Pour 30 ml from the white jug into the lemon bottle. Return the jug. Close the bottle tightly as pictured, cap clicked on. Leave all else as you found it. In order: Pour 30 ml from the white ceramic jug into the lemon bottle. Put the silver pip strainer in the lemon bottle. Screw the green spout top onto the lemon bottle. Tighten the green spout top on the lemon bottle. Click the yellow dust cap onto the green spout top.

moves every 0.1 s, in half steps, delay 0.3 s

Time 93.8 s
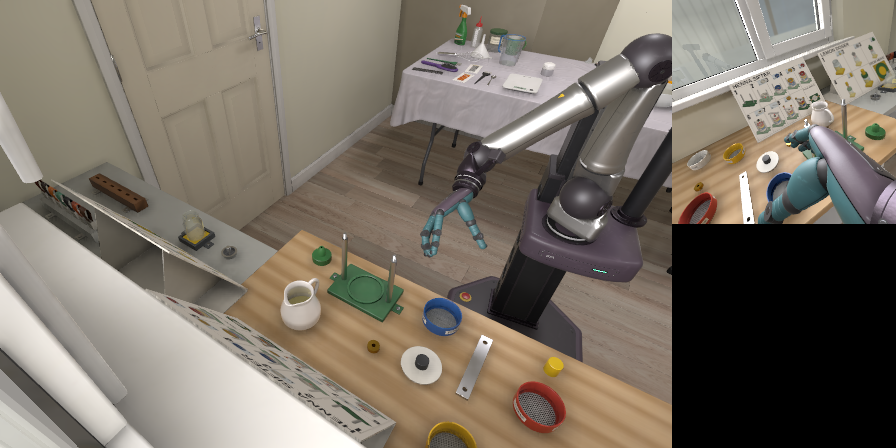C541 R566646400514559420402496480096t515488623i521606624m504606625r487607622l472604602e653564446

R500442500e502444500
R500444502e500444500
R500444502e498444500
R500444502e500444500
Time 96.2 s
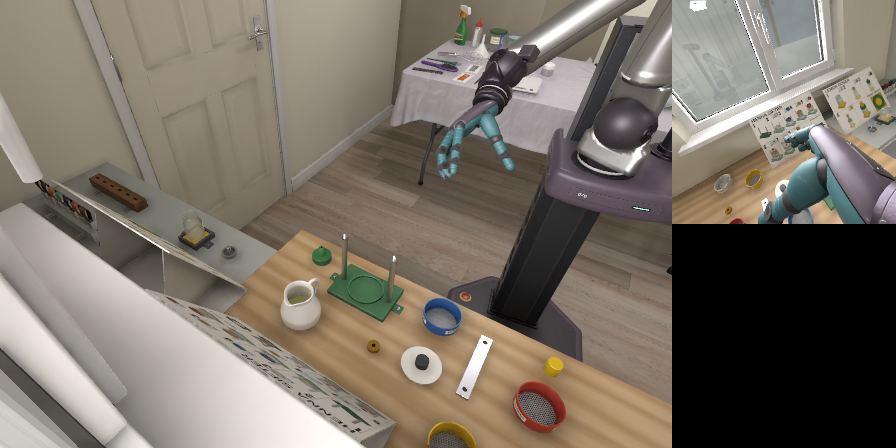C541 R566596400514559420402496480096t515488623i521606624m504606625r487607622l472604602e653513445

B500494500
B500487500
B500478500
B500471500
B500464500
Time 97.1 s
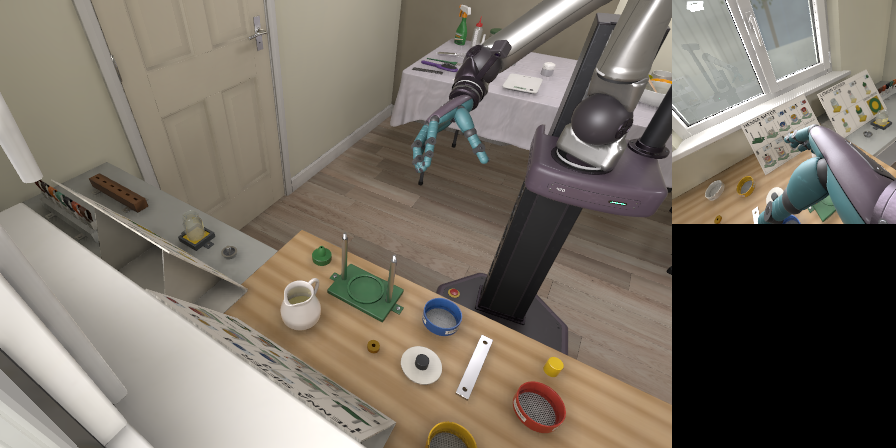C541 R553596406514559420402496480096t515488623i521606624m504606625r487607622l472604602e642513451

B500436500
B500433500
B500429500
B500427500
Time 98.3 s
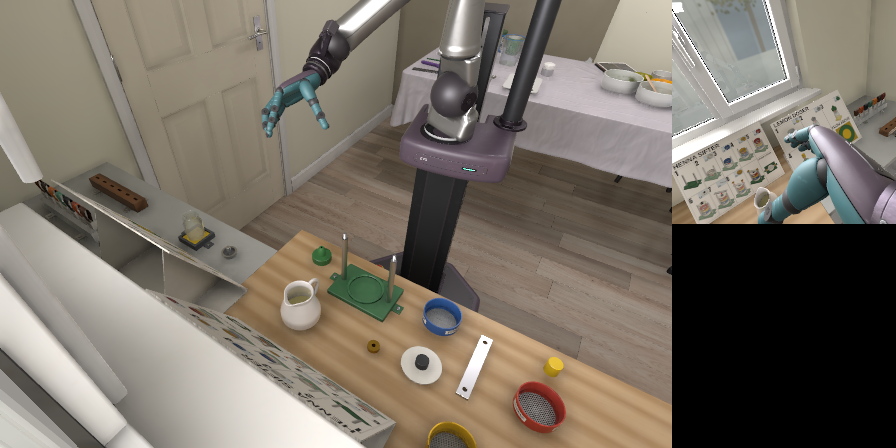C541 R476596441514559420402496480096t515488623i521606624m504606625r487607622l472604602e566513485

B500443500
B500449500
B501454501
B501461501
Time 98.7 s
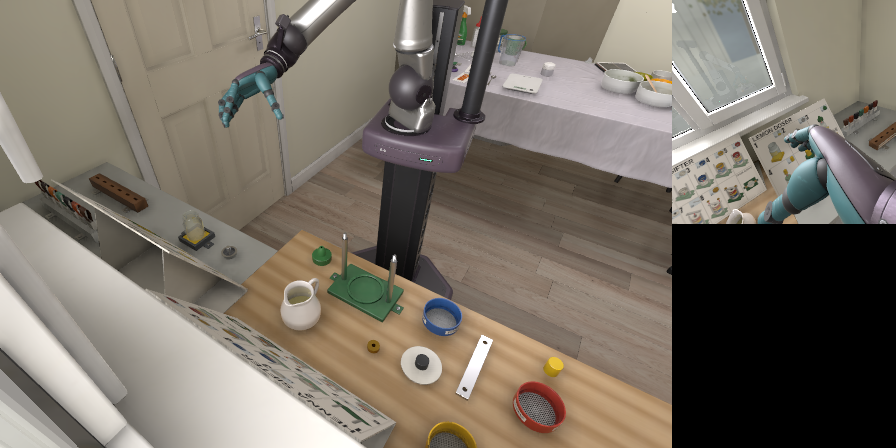C541 R451596452514559420402496479096t515488623i521606624m504606625r487607622l472604602e541513496

B500468500
B500475500
B500482500
B500490500
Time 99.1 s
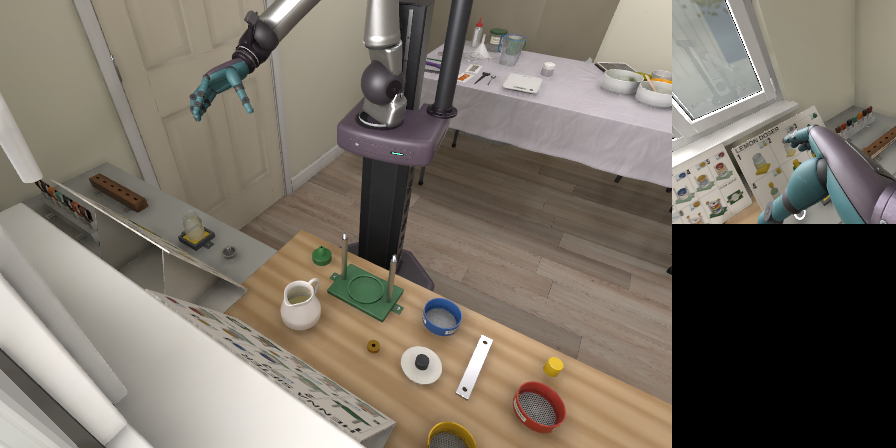C541 R436596459515559420402496479096t515488623i521606624m504606625r487607622l472604602e523513504

hold
hold
hold
hold
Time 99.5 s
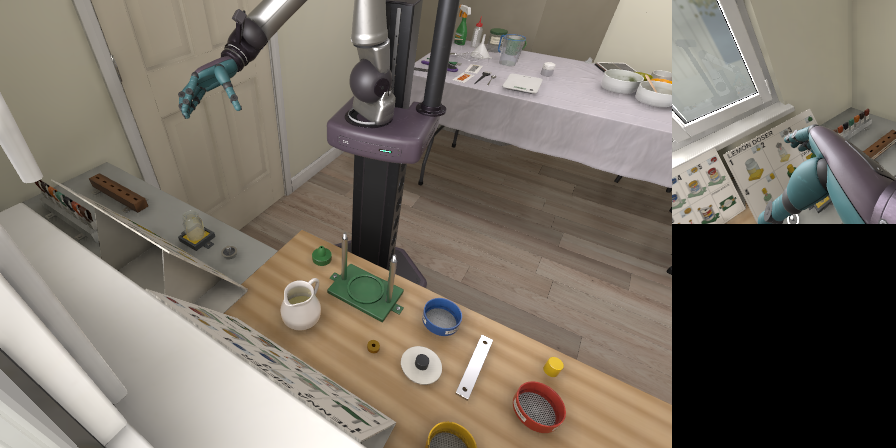C541 R429596462515559420402496479096t515488623i521606624m504606625r487607622l472604602e516513507

hold
R508504494494500506500
R518508484488500514500
R531514473480500524500
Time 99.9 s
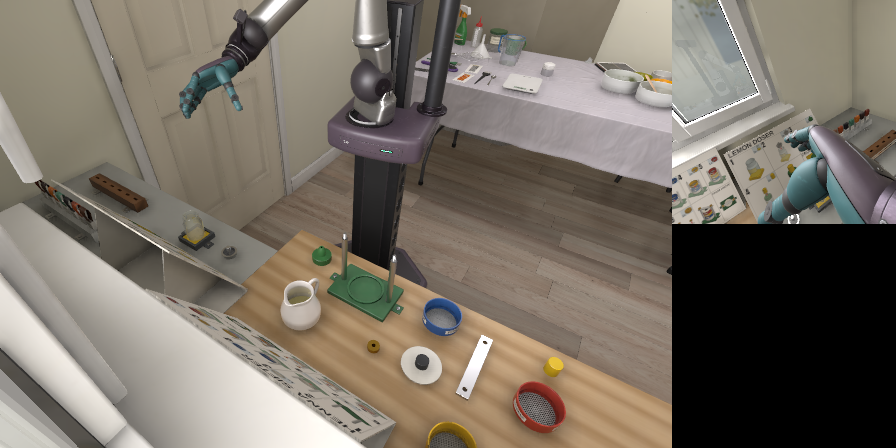C541 R429596462514559420402496479096t515488623i521606624m504606625r487607622l472604602e516513507

R537518463473502530500
R543522457469504533500
R547524453467508535500
R551528451467514535500
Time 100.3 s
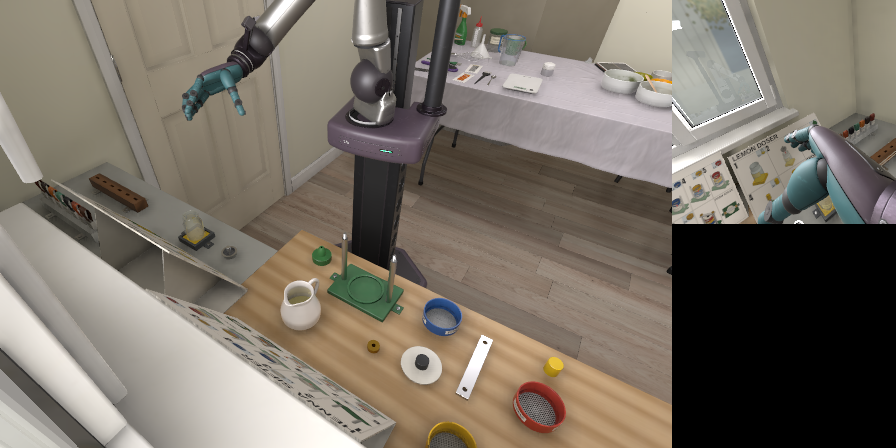C541 R432597459510554416403487480096t515488623i521606624m504606625r487607622l472604602e515513507

R553530449467520533500
R555534447469524531500
R557536443469530527500
R561542439474534524500
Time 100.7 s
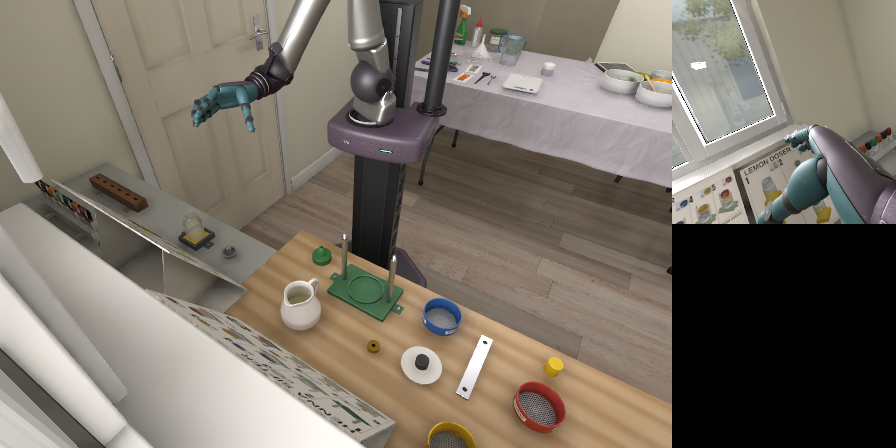C541 R439600451498539408407466488096t515488623i521606624m504606625r487607622l472604602e507515502

R563546437476540518500
R567550435482544510500
R569554433488546500500
R567556433494546492500
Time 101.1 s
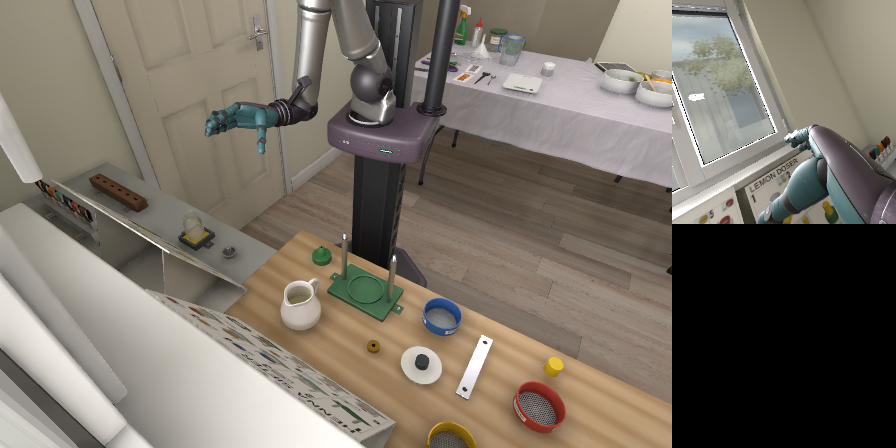C541 R447605441478523405413452509096t515488623i521606624m504606625r487607622l472604602e494522488

R565556435500546484500e532546411
R561554439504544478500e549528429
R559554441508542474500e551516447
R555552445513538470500
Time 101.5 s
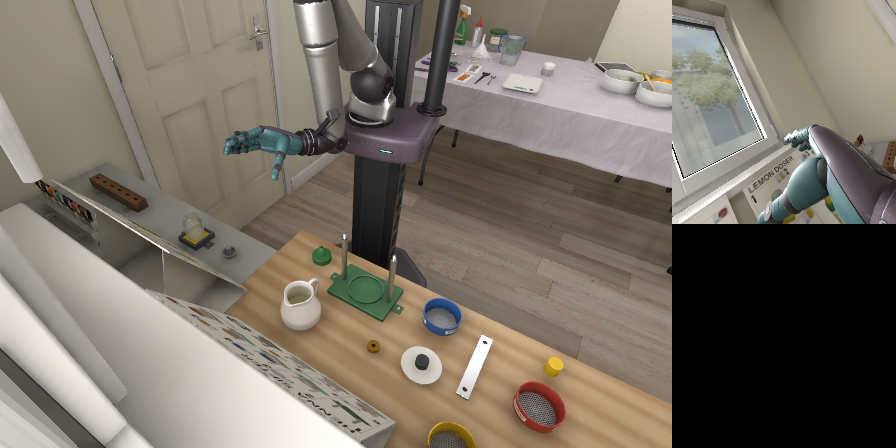C541 R455612432458516411418452530096t515488623i521606624m504606625r487607622l472604602e488534468

R551552447517534466500
R545550451521528462500
R541548453523524460500
R539546455523520460500
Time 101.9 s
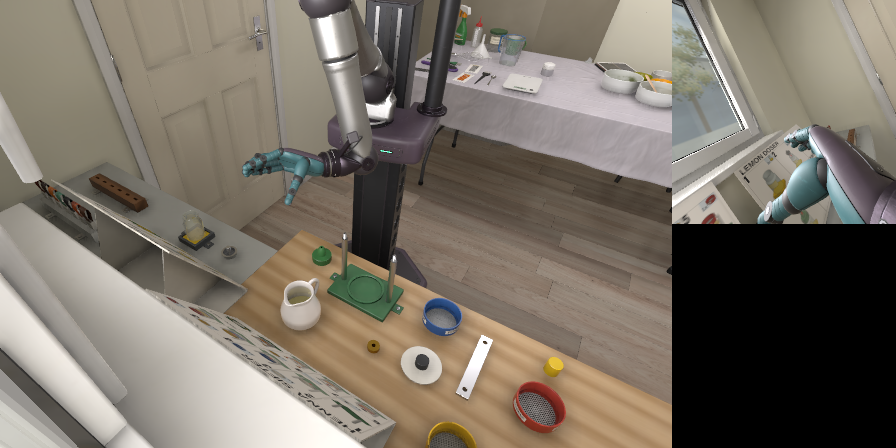C541 R464622422441525424422460548096t515488623i521606624m504606625r487607622l472604602e495538458

R537544455523518460500
R535544457525516458500
R531544459525512458500
R529542461525510456500
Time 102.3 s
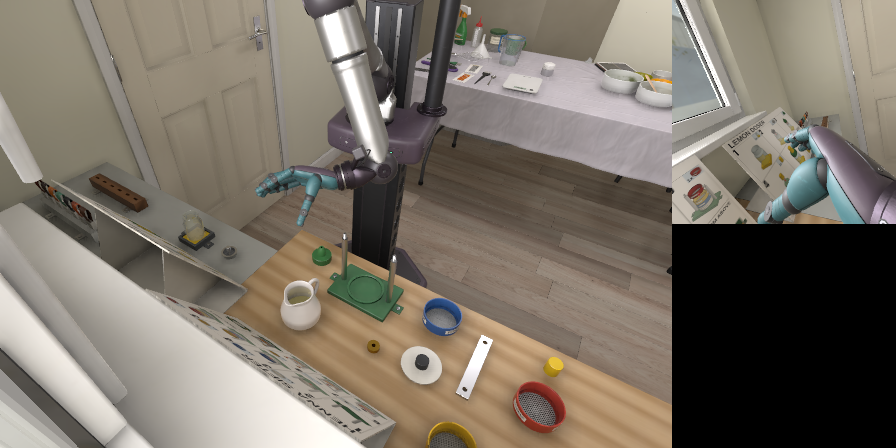C541 R471631414438548439422472556096t515488623i521606624m504606625r487607622l472604602e497538457

R527542460525508456500
R527540462527506456500
R527540462527502456500
R525540464525500456500
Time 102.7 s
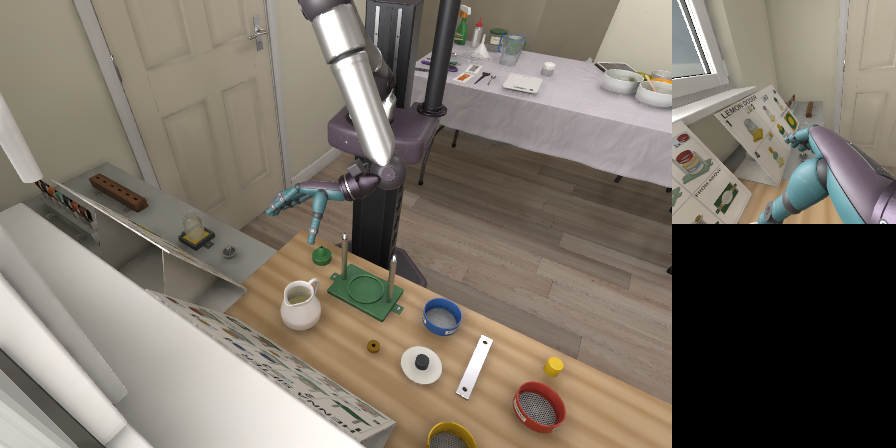C541 R477639407447569451422481559096t515488623i521606624m504606625r487607622l472604602e495539457

R523540464523500456500
R519534470521500462500
R514528476517500470500
R510518486510500480500
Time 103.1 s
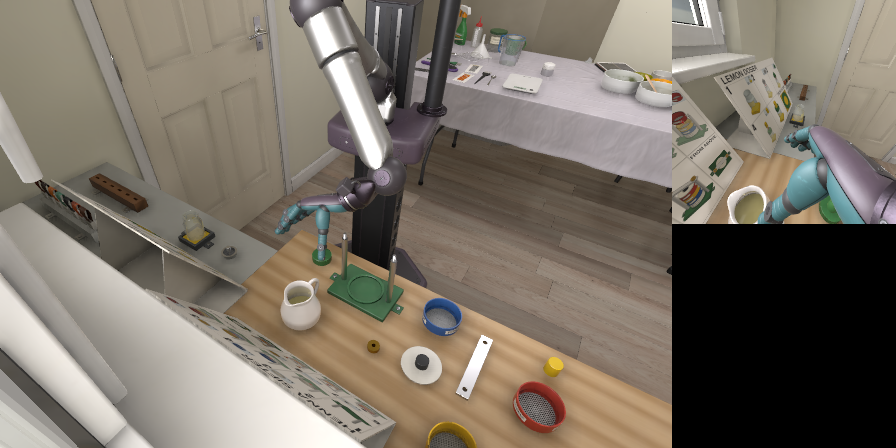C541 R482647402465586463420492559096t515488623i521606624m504606625r487607622l472604602e491542456

hold
hold
hold
hold
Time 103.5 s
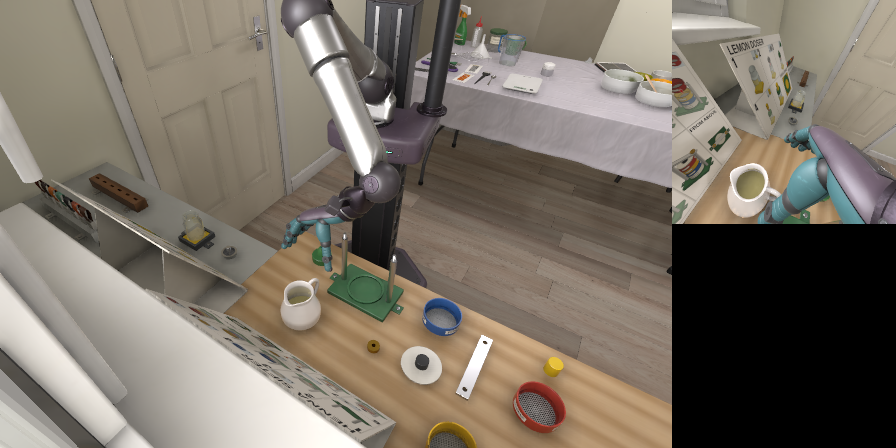C541 R485652398479593471419500559096t515488623i521606624m504606625r487607622l472604602e487546455

hold
hold
R500498504
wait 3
R498514498502500500500
R498530492
R496554484
R494570478500498498500
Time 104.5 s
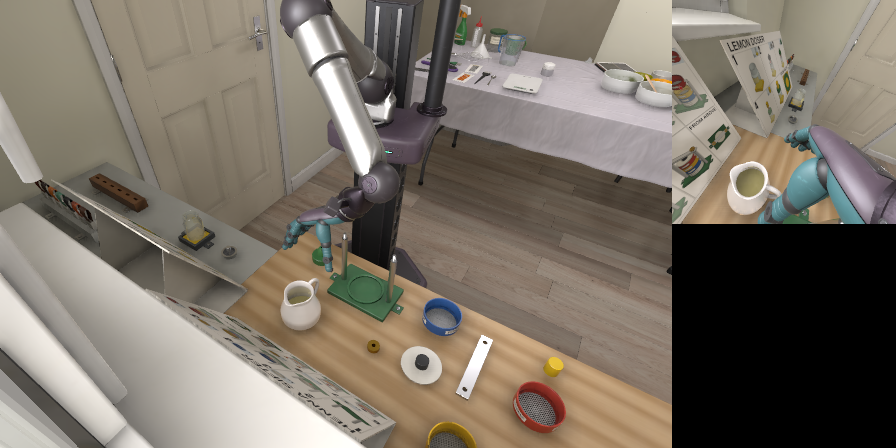C541 R485652398480594472419500559096t515488623i521606624m504606625r487607622l472604602e486546455

R492578478e489564458
R490578480
R486576482500500500500
R484572480
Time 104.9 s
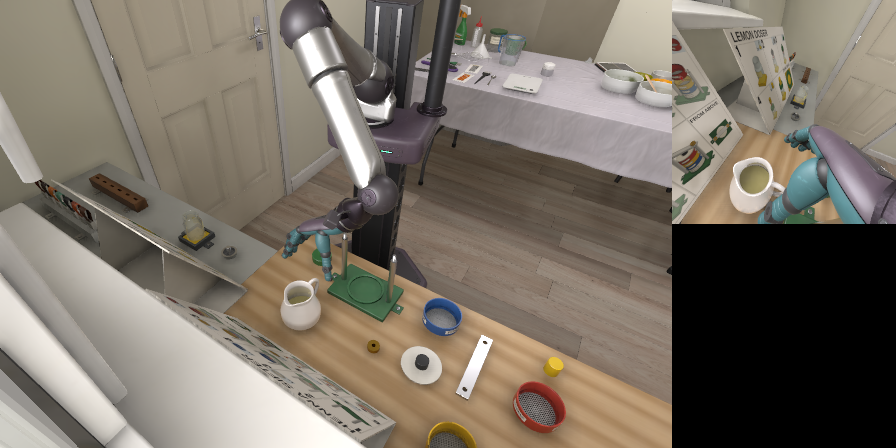C541 R484659396480594473419500559096t515488623i521606624m504606625r487607622l472604602e486551451

R484572480
R484570482
R486560484
R488548488
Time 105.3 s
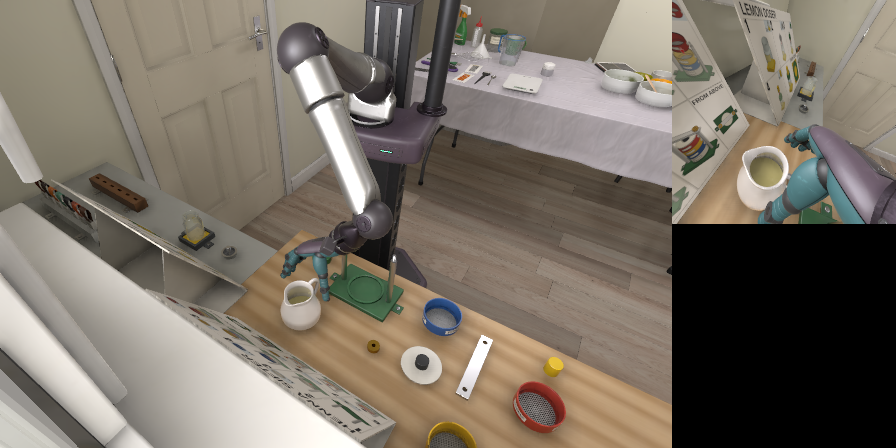C541 R483671392480594473419500558096t515488623i521606624m504606625r487607622l472604602e485561445

R492530492
hold
hold
R500502502
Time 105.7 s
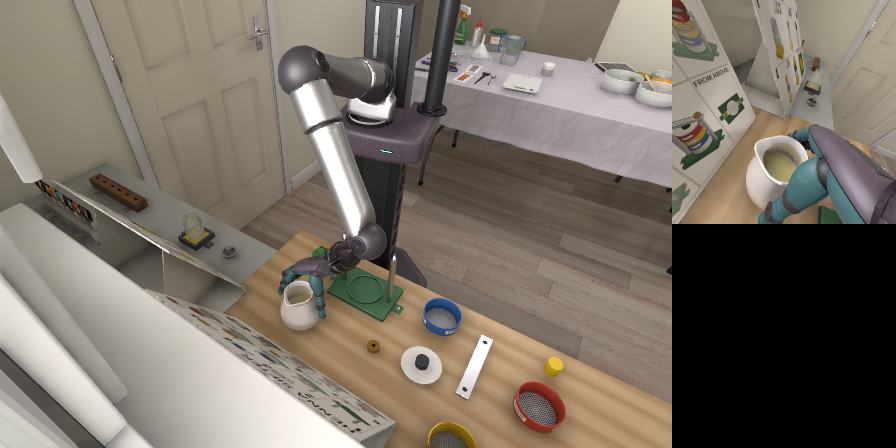C541 R480681389480594473419500558096t515488623i521606624m504606625r487607622l472604602e485570441

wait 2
Rm500495500r500495500l500497502
hold
Rm500495500r500495500l500497502
Rm500495500r500495500l500496502
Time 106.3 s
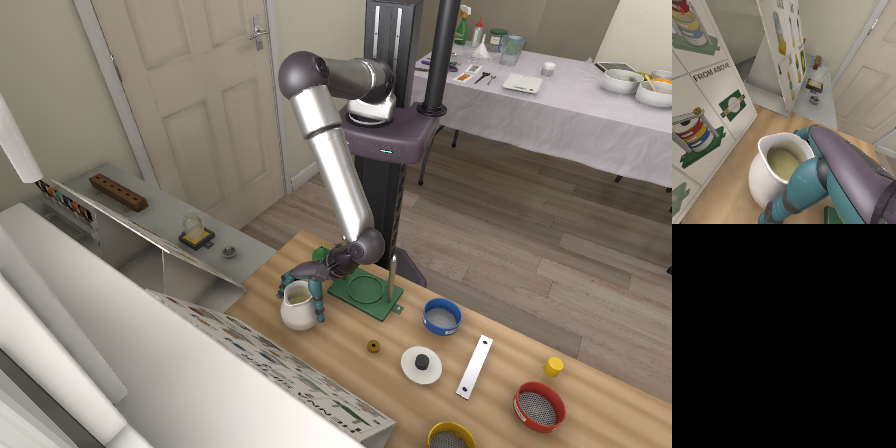C541 R480683388480594473419500558096t515488623i521606624m504606625r487607622l472604602e485571440

Rm500495500r500495500
Rm500495500r500495500l500497501
Rm500499500r500499500
Rt500514503i500492502m500497500
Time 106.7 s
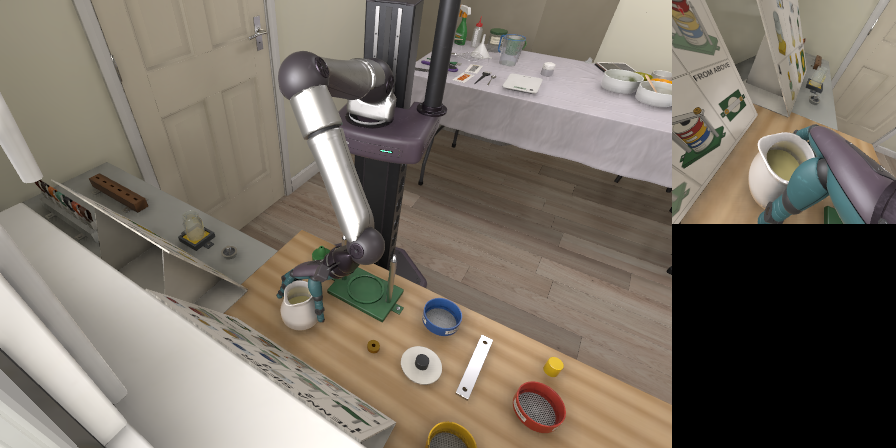C541 R480683388480594473419500558096t515488623i521606624m504600625r488600622l472600605e485571440

Rt500529505i499485504m500493500
Rt501538503i499481504m500488500
R500488502t501531502m500486500
R498464502t500533501i500484502m500482499r500496500l500497502
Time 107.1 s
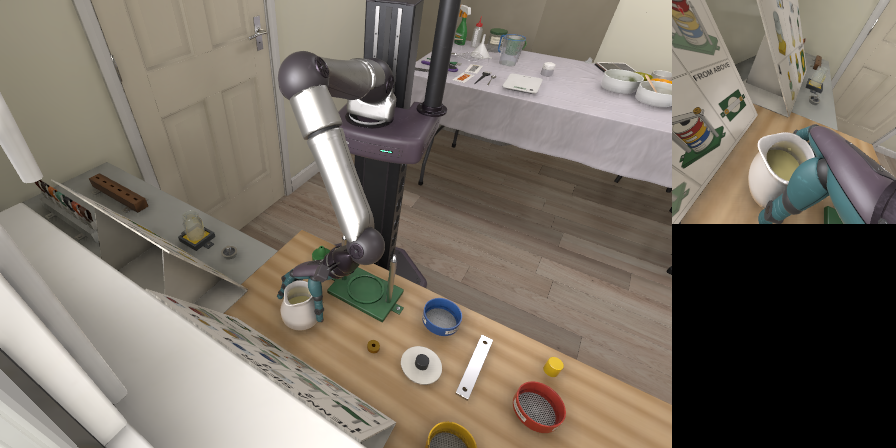C541 R480683388480594473419500558090t515494625i521602625m504598625r488597622l472597606e485571440

R492432508502496500500
R478400520504492500500i500486502
R455394541510484500500
R431408561518476500500
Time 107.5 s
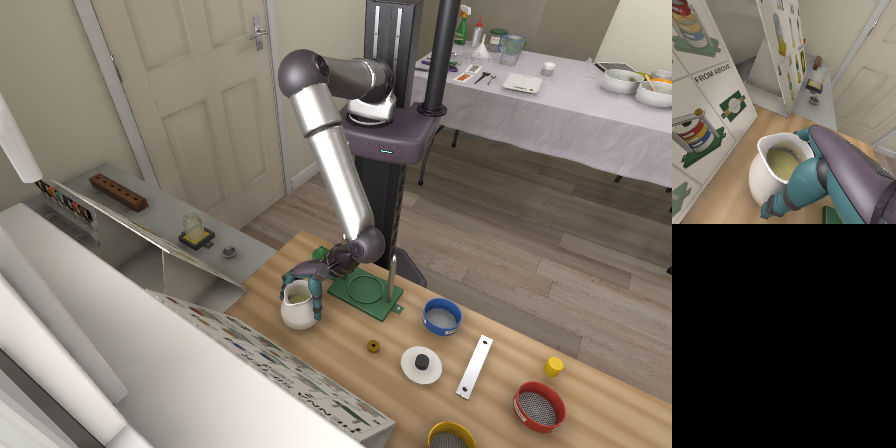C541 R480681388481594473419500558083t515498626i521596627m504597625r488595622l472596606e485570440

R411434578524470500500
R400456588526466500500
R394466592526464502500
R394472594528462503500e462450587
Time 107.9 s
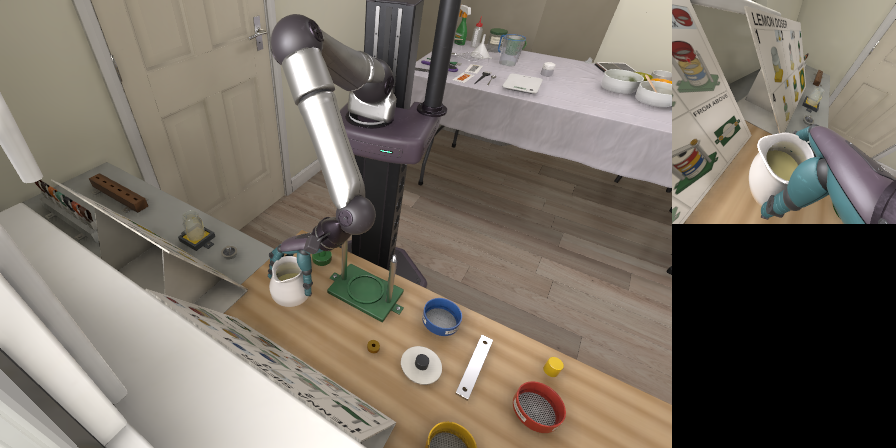C541 R473666395483596477414497550083t515498626i521596627m504597625r488593622l472594607e482557449

R394474596528462503500
R394476596528462501500
R394476596528464501500
R394474596528464501500
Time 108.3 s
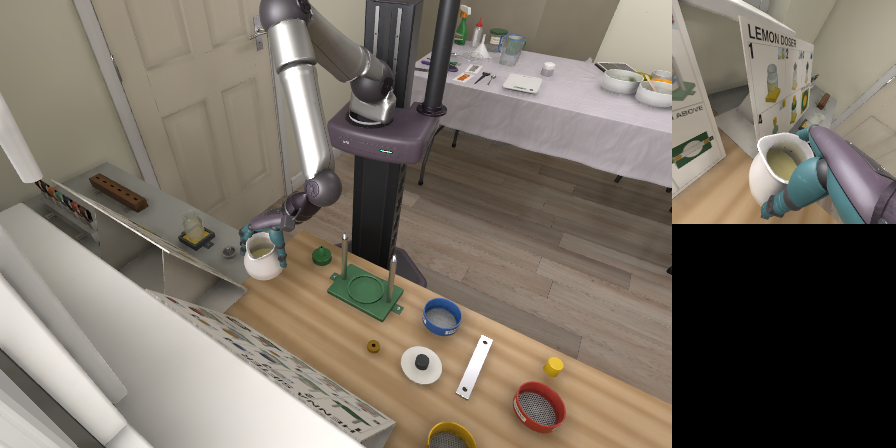C541 R456661409486598488405490531083t515498626i521596627m504597625r488593622l472594607e475548462

R394474596528464503500
R394474594526462500500
R396476594526462500500
R396476594526462500500e495474574
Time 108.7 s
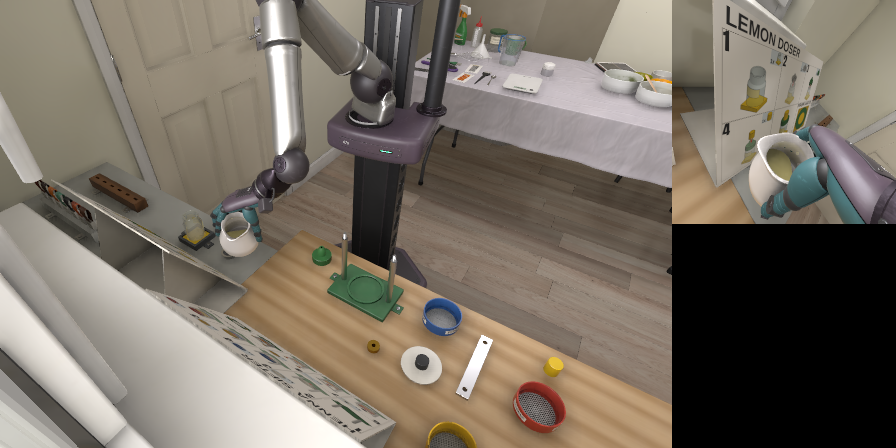C541 R440658424487599500401487509083t515498626i521596627m504597625r488593622l472594607e472541476

R396476594528462503500
R396476596528462503500
R396476594528462503500
R396476596526462500500
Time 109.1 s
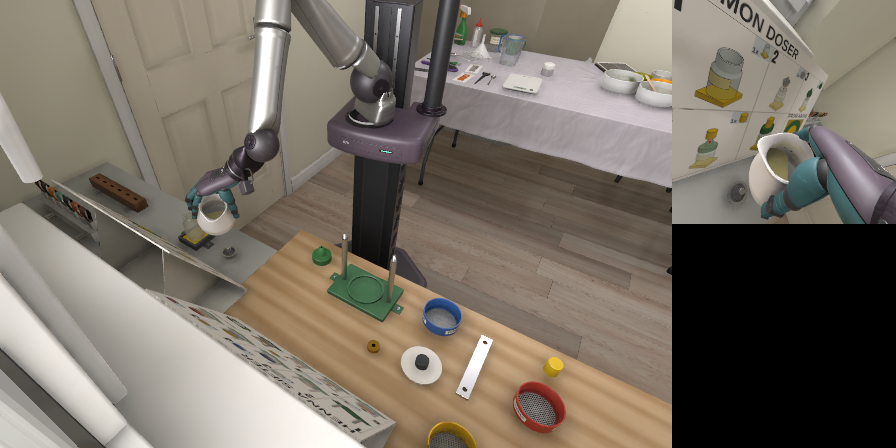C541 R423654439486598512402487487083t515498626i521596627m504597625r488593622l472594607e471535488

R396478594526462500500e495494552
R396478596526462500500
R402498590526464502500
R414528580524468502500t500532501i499488502m501482500
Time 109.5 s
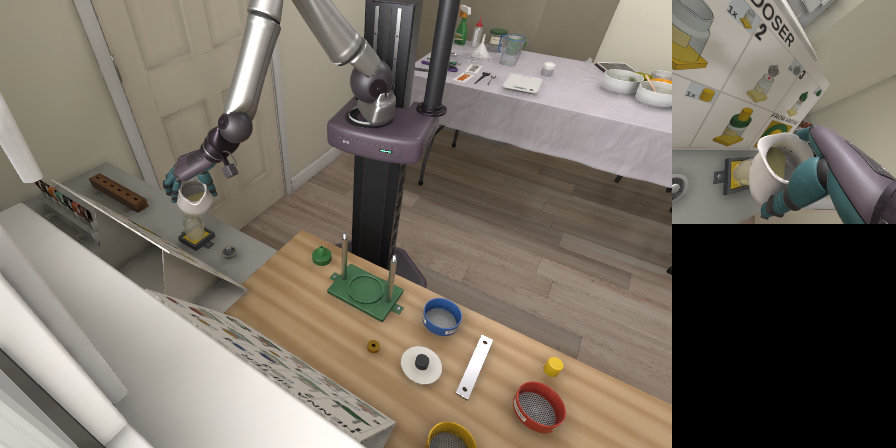C541 R406651455481595523407491465083t515498626i521596627m504597625r488593622l472594607e471533497

R437556561518476502500
R463572537e440556525
R486562518e450550523
R498540506
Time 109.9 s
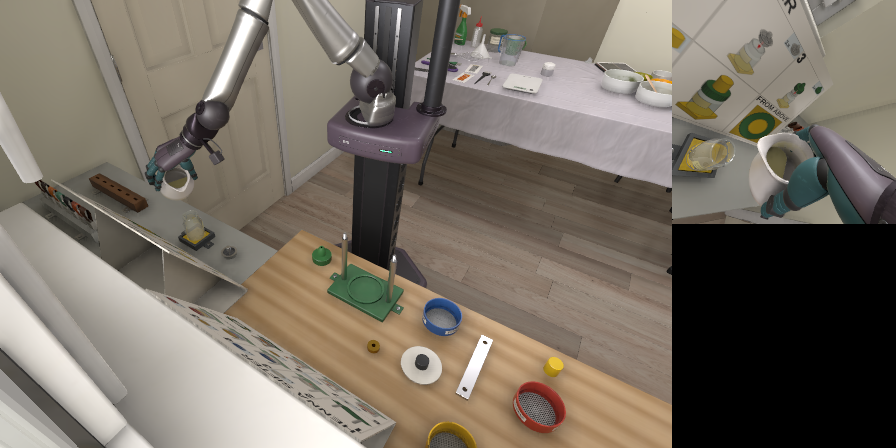C541 R390652469476591532416497446084t515498626i521597627m504597626r488593622l472594607e468534504

hold
R502504500
hold
hold
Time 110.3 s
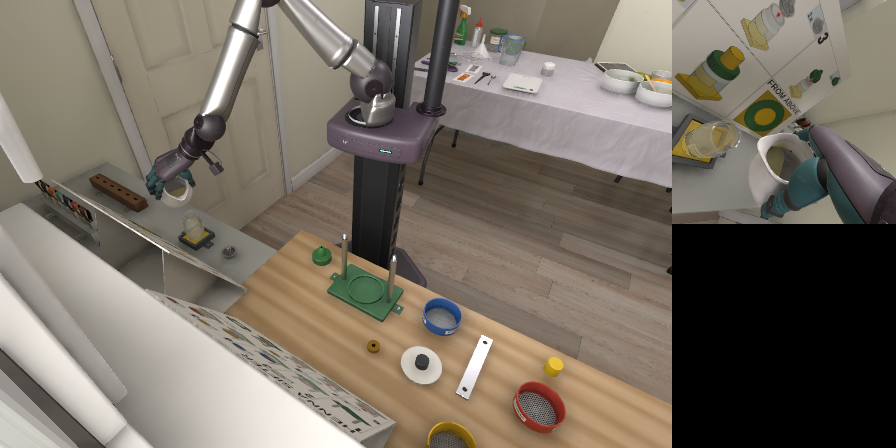C541 R387662472474590534418498443084t515498626i521597627m504596626r488593622l472594607e460542507

hold
hold
hold
R504496500
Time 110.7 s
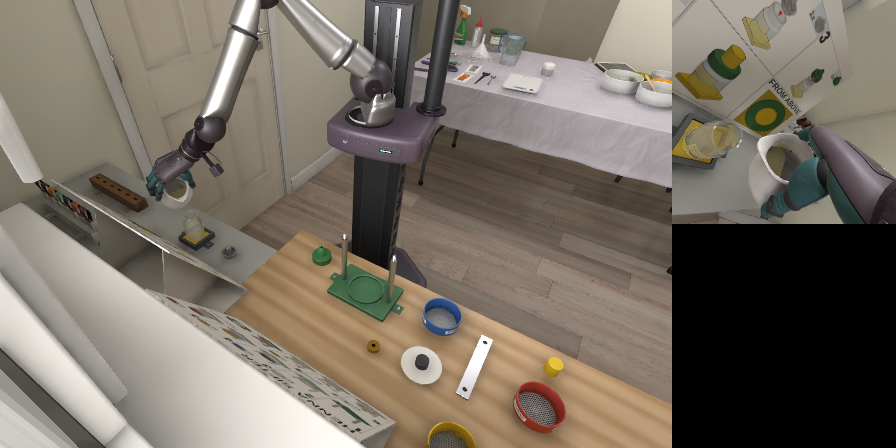C541 R386662472474590534418498443084t515498626i521597627m504596626r488593622l472594607e459543507

R506496500
hold
R506496500
hold
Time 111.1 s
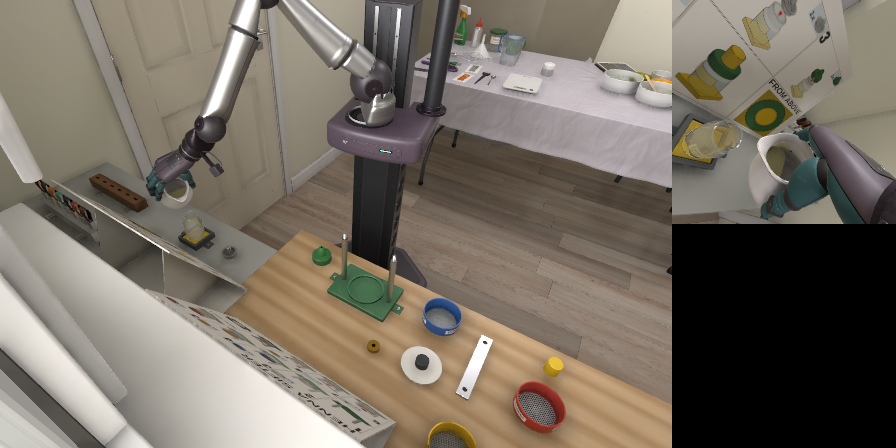C541 R387662472474590534418498443084t515498626i521597627m504596626r488593622l472594607e459543507

hold
R508494494506500504500
R514494490514500510500
R518496486526500518500
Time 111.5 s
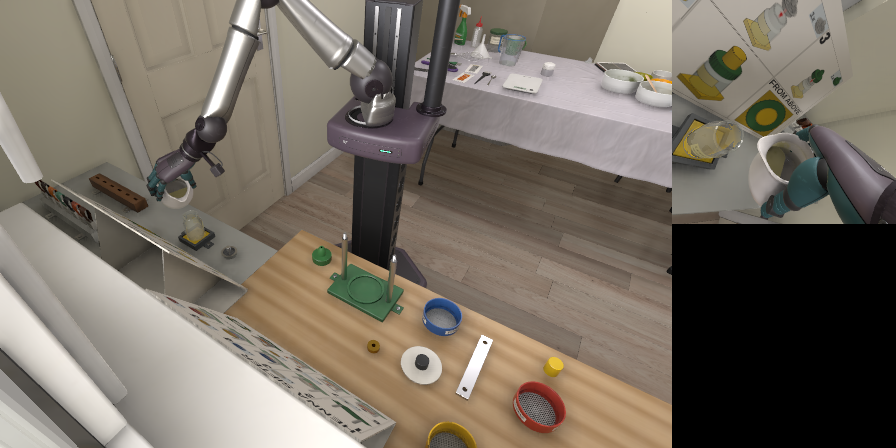C541 R387662472474590534418498443084t515498626i521597627m504596626r488593622l472594607e459542507

R516500486532500525500
R516504484538500527500
R514506484537500529500
R512500488534500525500
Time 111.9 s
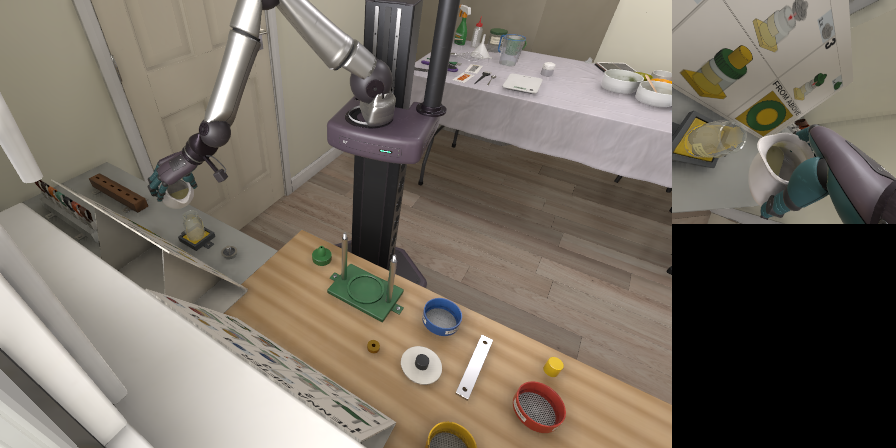C541 R388662471469586541418498443084t515498626i521597627m504596626r488593622l472594607e459542504

R510492490530500523500
R508488494524500518500
R508486494520500514500t499531501i500489502m499482500e499514470
R506488496518500512500e498512476
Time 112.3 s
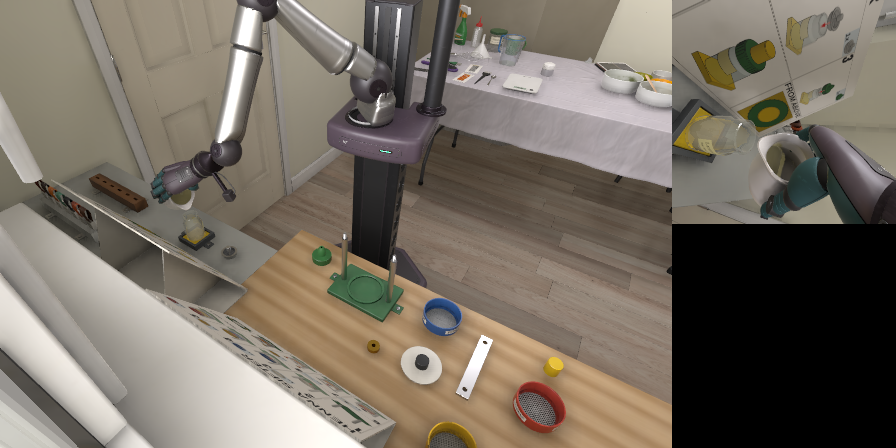C541 R390662469457571556418497442084t515498626i521597627m504596626r488593622l472594607e458546493

R506490496516500510500
R506490494516500510500
R506490496514500510500
R506492496512500508500
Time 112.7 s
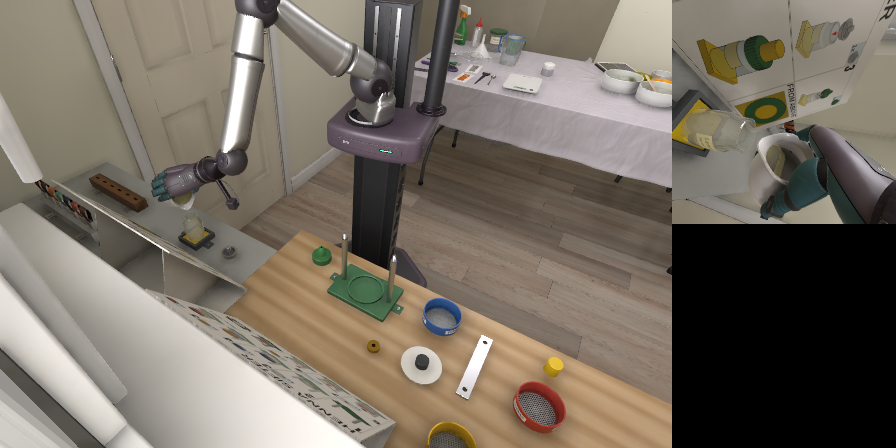C541 R390660468452560564419497442084t515497626i521597627m504596626r488593622l472594607e459548487

hold
hold
hold
hold
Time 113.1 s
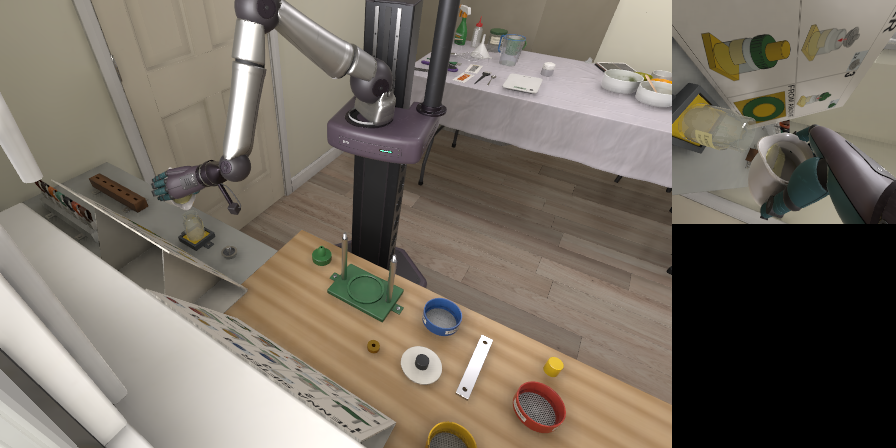C541 R391659468449553568419497442084t515497626i521597627m504596626r488593622l472594607e459550484

hold
R502496500504500504500
R504494498508500508500
R506492496512500510500
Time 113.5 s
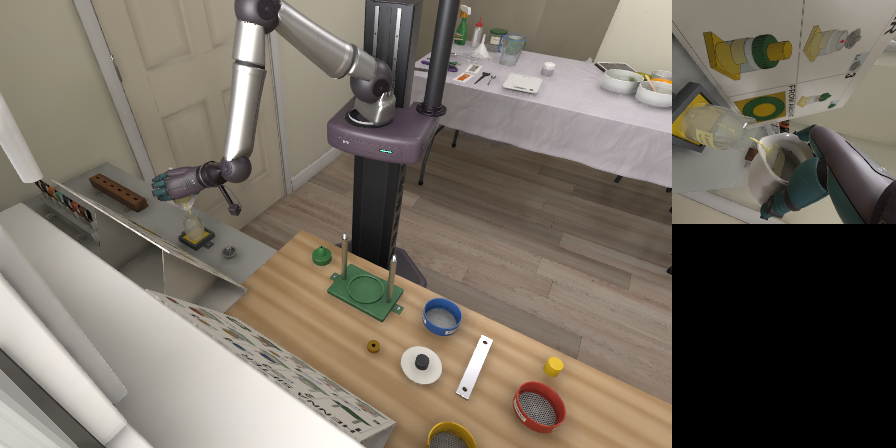C541 R391659467449552568419497442084t515497626i521597627m504596626r488593622l472594607e459550483

R506492496512500510500
R504492496510500506500
R504494498506500504500
hold
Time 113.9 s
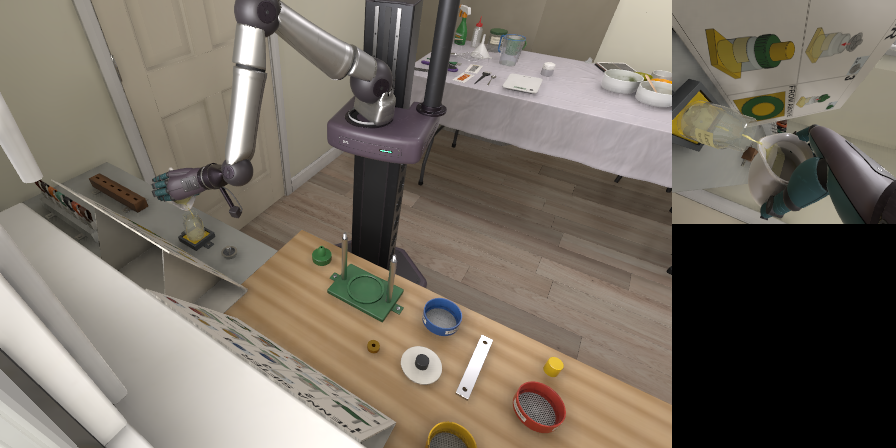C541 R391658467447547571419497442084t515497626i521597627m504596626r488593622l472594607e459551481

hold
hold
hold
hold
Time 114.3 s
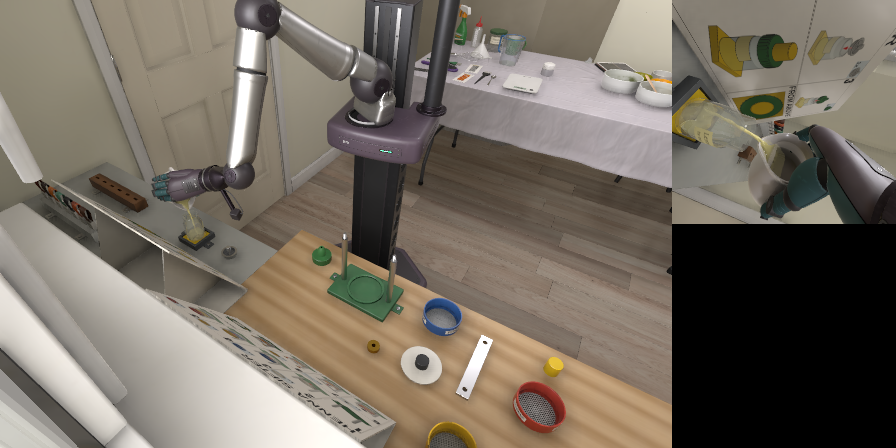C541 R391657467446544572419497441084t515497626i521597627m504596626r488593622l472594607e459552479

R502496500504500502500
R504496498506500506500
R504496498506500506500
R504496498504500504500t498531501i499490501m501482499
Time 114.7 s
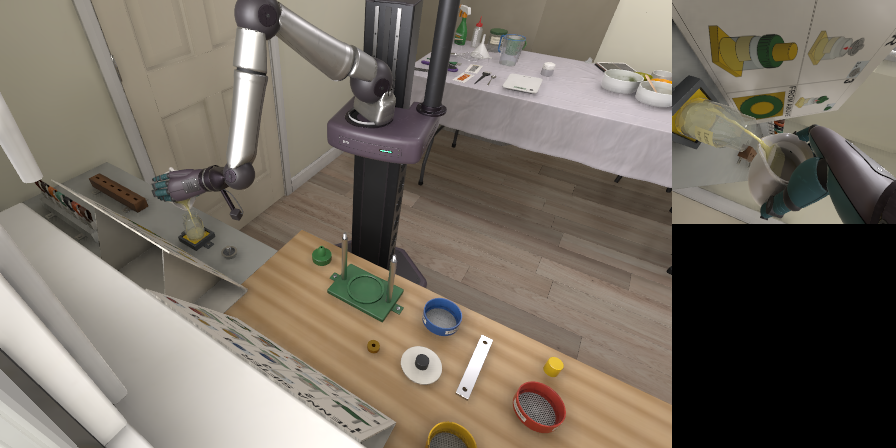C541 R391657467446544572419497441084t515497626i521597627m504596626r488593622l472594607e459552479

hold
hold
hold
hold
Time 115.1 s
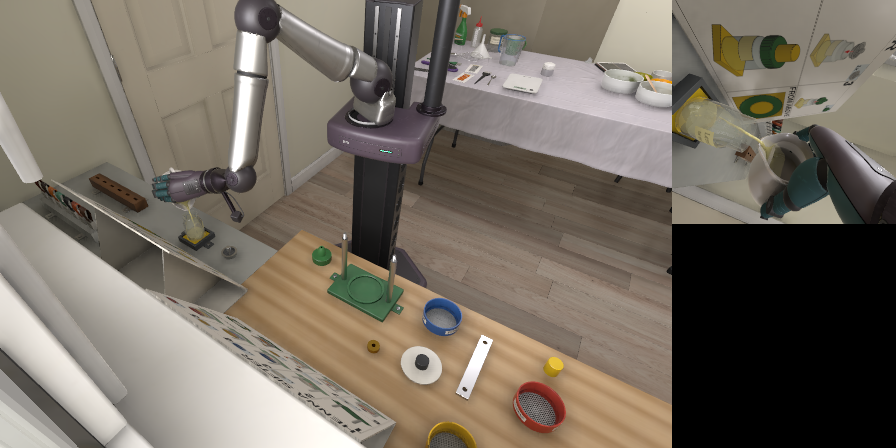C541 R392657466445540573419497441083t515497626i521596627m504596626r488593622l472594607e460553477

hold
R500498502
hold
hold
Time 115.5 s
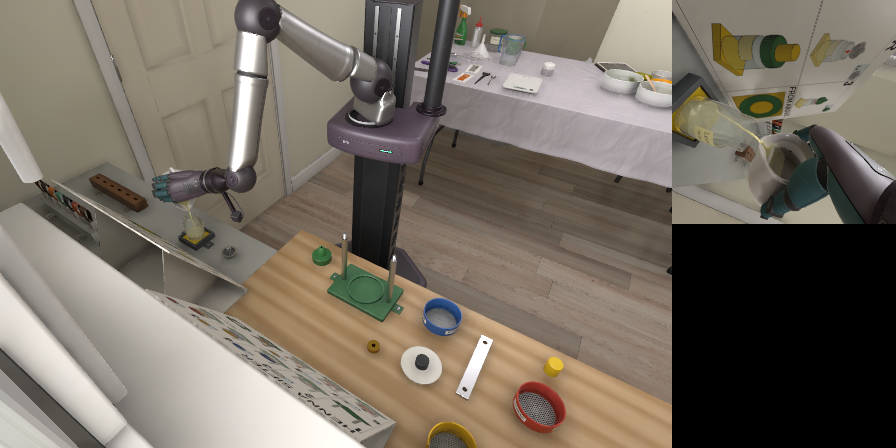C541 R392657466445540573419497441083t515498626i521596627m504596626r488593622l472594607e460553477

hold
hold
hold
hold
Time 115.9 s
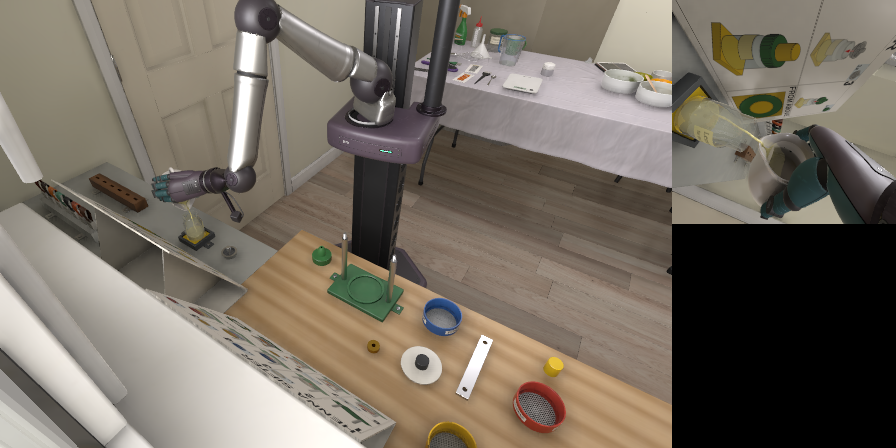C541 R391657466445540573419497441083t515498626i521596627m504596626r488593622l472594607e460553477

R502498502498500498500
R498502506488500492500
R496506510478500484500
R494508512474500482500
